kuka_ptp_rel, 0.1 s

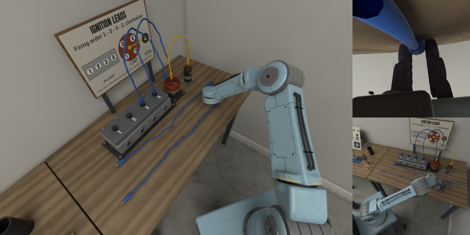R joints 24 61 33 92 -122 67 -70, 696 -154 16, 38 -60 -70, 85 53 0, 14. Torso joints 494. Base. Camera 123 258 711, 60 -13 -79, -29 -95 -6

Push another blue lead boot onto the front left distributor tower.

PTP_REL {A1 0.56, A2 -1.00, A3 1.44, A4 0.34, A5 0.40, A6 1.17, A7 -1.52}
GRIP(0.0)
